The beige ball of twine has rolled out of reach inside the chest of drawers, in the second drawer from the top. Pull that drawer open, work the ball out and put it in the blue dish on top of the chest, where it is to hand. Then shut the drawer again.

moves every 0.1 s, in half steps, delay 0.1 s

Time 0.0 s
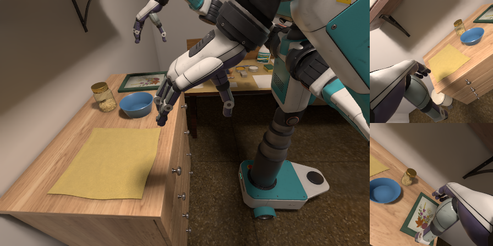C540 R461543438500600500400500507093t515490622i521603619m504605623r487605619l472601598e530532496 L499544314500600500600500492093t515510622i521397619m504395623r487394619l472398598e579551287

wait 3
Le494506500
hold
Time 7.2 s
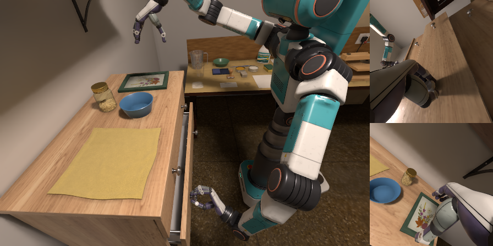C540 R461543438500600500400500507093t515490622i521603619m504605623r487605619l472601598e530532496 L498681339400505508495542409016t516468621i523436623m503437623r488442620l472440608e563608307

L617498490
L615498489e554494473
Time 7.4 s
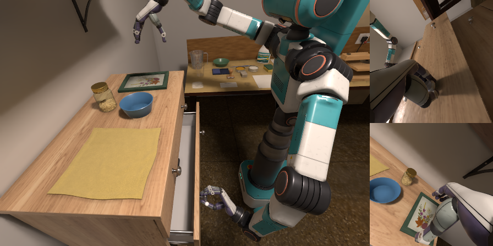C540 R461543438500600500400500507093t515490622i521603619m504605623r487605619l472601598e530532496 L510681338400505508495542409016t516468621i523436623m503437623r488442620l472440608e568608304

L613498489
L613498489
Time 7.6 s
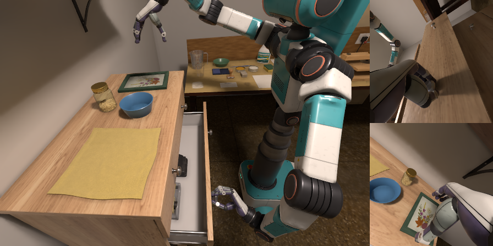C540 R461543438500600500400500507093t515490622i521603619m504605623r487605619l472601598e530532496 L518681337400505508495542409016t516468621i523436623m503437623r488442620l472440608e571607303

L615498489
L617498490
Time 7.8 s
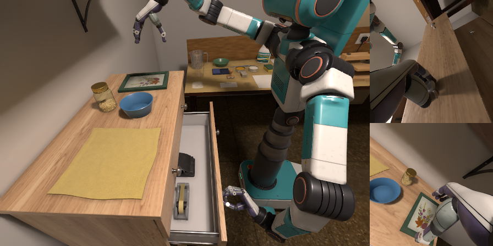C540 R461543438500600500400500507093t515490622i521603619m504605623r487605619l472601598e530532496 L528681336400505508495542409016t516467621i523436623m503437623r488442620l472440608e575607301

L619498490e551502489
L617496490e559504490
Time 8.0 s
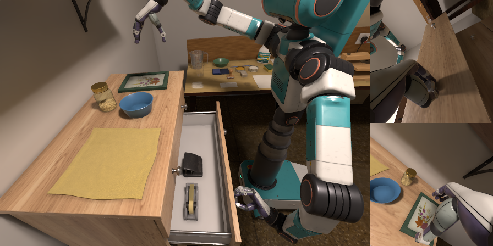C540 R460543438500600500400500508093t515490622i521603619m504605623r487605619l472601598e530532496 L539681336400505508495542409016t516467621i523436623m503437623r488442620l472440608e579608300

L609496491
L593498492
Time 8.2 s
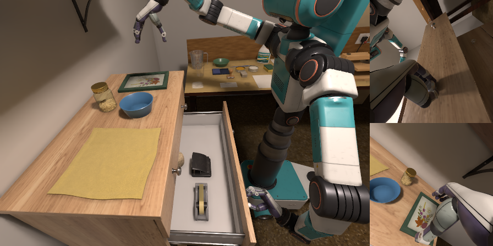C540 R461543438500600500400500508093t515490622i521603619m504605623r487605619l472601598e530532496 L553681335400505508495542409016t516468621i523436623m503437623r488442620l472440608e587608299

L569498492e536504498
L551496493
